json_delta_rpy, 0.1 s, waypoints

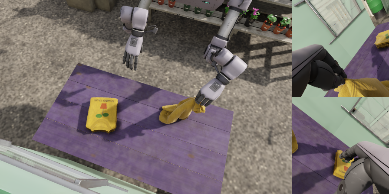R 478 -202 311, 0 0 -100, 100 0 0, 96, tips 15 -12 123, 26 105 124, 5 106 125, -16 106 122, -40 102 103. L 605 165 315, 25 -14 -96, -83 48 -28, 0, tips 12 -45 124, 21 -51 126, 5 -50 127, -11 -47 122, -28 -49 110. Base. Camera 1029 30 1138, -39 -13 -91, -33 94 1

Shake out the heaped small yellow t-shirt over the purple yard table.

{"right": {"position": {"x": -0.2, "y": 0.2, "z": -0.1}}, "left": {"position": {"x": 0.8, "y": -1.2, "z": 63.8}, "rotation": {"roll": -1.5, "pitch": -2.2, "yaw": 0.0}, "grip": 0.01, "thumb": {"thumb_x": 9.7, "thumb_y": -37.6, "thumb_z": -22.9}, "index": {"index_x": -1.9, "index_y": 24.3, "index_z": -12.5}, "middle": {"middle_x": 0.0, "middle_y": 14.8, "middle_z": -8.6}, "ring": {"ring_x": -0.1, "ring_y": -0.7, "ring_z": 0.0}, "little": {"little_x": -0.4, "little_y": -0.8, "little_z": 0.0}}, "base": {"forward": 0.0, "left": 0.1, "turn_left": 0.0}}
